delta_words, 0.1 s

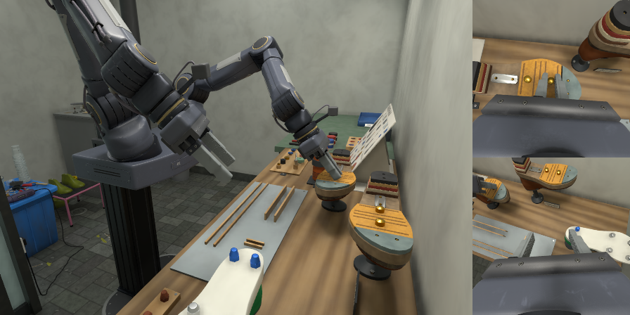R -22 182 476, 67 74 -3, -5 0 -100, 70. L 263 297 710, 57 78 -27, -43 0 -90, 14. Base. Camera 1249, -1 33 94, 100 2 0

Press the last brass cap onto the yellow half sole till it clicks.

R right 0 L left 1 up 2 tipaway 0 open 15 B500500500
